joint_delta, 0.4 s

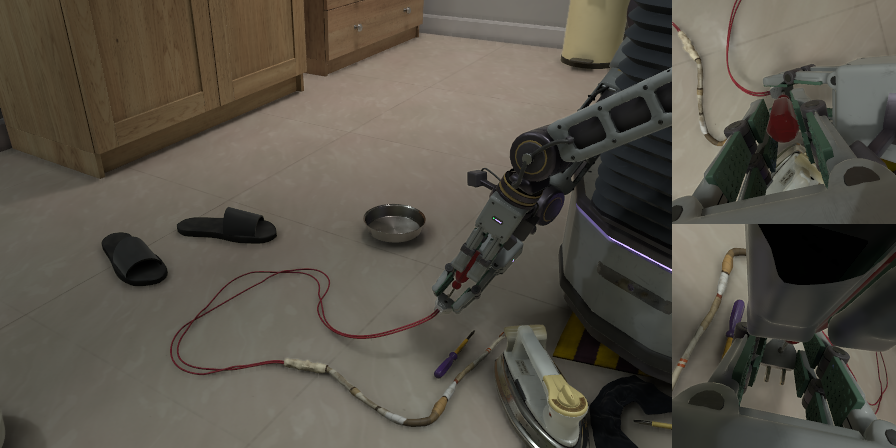R joints -7 -6 4 54 -17 7 -18, 485 -204 107, 81 3 -59, 30 -88 37, 33. L joints 49 -6 -112 48 58 -32 14, 471 -171 192, 18 -33 -93, -88 -47 -1, 26. Torso joints 17. Camera 1084 489 756, -41 -77 -49, -88 48 -2

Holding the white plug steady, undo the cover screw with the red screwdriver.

R502500501496500502499467 L540478413496566530127474 T501
